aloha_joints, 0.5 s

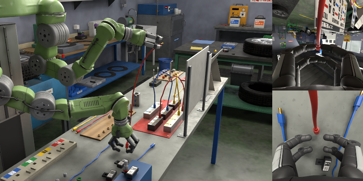R joints -43 19 32 42 37 -103 68, 471 187 13, 4 14 -99, 99 10 5, 27, tips 19 -21 131, 18 22 131, -18 22 130, -18 -22 131. L joints 3 -29 94 79 -12 -92 -40, 557 377 494, 71 65 -26, -68 74 0, 9, tips 19 13 131, 18 -12 131, -18 -6 129, -18 5 130. Torso joints 799. Base. Camera 1041 -819 720, -43 84 -34, 89 46 1
[0.048, -0.502, 1.632, 1.384, -0.214, -1.599, -0.697, 0.07, 0.019, 0.013, 0.131, 0.018, -0.012, 0.131, -0.018, -0.006, 0.129, -0.018, 0.005, 0.130, -0.742, 0.328, 0.555, 0.738, 0.643, -1.801, 1.195, 0.21, 0.019, -0.021, 0.131, 0.018, 0.022, 0.131, -0.018, 0.022, 0.130, -0.018, -0.022, 0.131, 0.799, 0.000, 0.000, 0.000]

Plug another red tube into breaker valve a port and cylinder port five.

[0.048, -0.501, 1.632, 1.383, -0.213, -1.600, -0.697, 0.00, 0.019, 0.004, 0.125, 0.019, 0.003, 0.122, -0.018, 0.006, 0.122, -0.018, -0.007, 0.121, -0.769, 0.379, 0.515, 0.700, 0.618, -1.753, 1.197, 0.21, 0.018, -0.022, 0.130, 0.018, 0.022, 0.131, -0.018, 0.023, 0.130, -0.018, -0.022, 0.131, 0.799, 0.000, 0.000, 0.000]
